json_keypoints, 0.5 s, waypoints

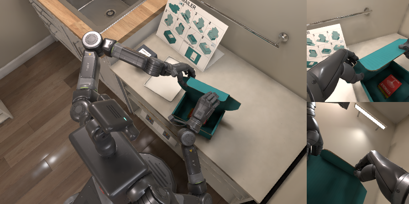R 523 -33 1025, 92 22 -31, 30 8 95, 0, tips 15 38 123, 21 49 125, 2 50 124, -13 51 121, -27 47 108. L 527 110 967, 15 -46 -87, -99 -13 -10, 35, tips 15 -22 125, 21 -72 125, 4 -72 125, -13 -73 122, -28 -74 109. Base. Camera 65 -318 1979, 22 40 -89, 78 -63 -9
{"right": {"points": [412.5, -59.8, 1061.9, 520.4, -33.6, 1015.3, 526.4, -32.0, 1034.4], "thumb": [15.1, 37.9, 123.5], "index": [20.8, 49.5, 125.4], "middle": [1.6, 50.2, 123.9], "ring": [-13.1, 50.5, 121.2], "little": [-27.2, 46.6, 107.7]}, "left": {"points": [509.5, 165.3, 1071.6, 499.9, 106.0, 964.1, 554.3, 113.1, 969.4], "thumb": [15.4, -21.6, 124.5], "index": [21.2, -71.7, 125.2], "middle": [4.0, -71.9, 125.1], "ring": [-12.7, -72.6, 121.7], "little": [-27.8, -74.2, 109.3]}, "base": [0.0, 0.0, 0.000]}

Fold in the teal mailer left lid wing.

{"right": {"points": [412.7, -59.8, 1061.6, 520.5, -33.4, 1015.0, 526.5, -31.9, 1034.0], "thumb": [22.1, 72.2, 105.3], "index": [19.1, 33.4, 117.3], "middle": [5.0, 43.0, 119.6], "ring": [-11.0, 41.1, 116.0], "little": [-27.2, 48.5, 108.7]}, "left": {"points": [548.5, 168.5, 1071.6, 529.2, 111.4, 964.2, 584.3, 109.9, 969.4], "thumb": [15.1, -21.1, 124.5], "index": [21.2, -70.8, 125.2], "middle": [4.0, -71.3, 125.1], "ring": [-12.6, -72.7, 121.7], "little": [-27.9, -73.8, 109.3]}, "base": [0.1, 0.0, 0.000]}
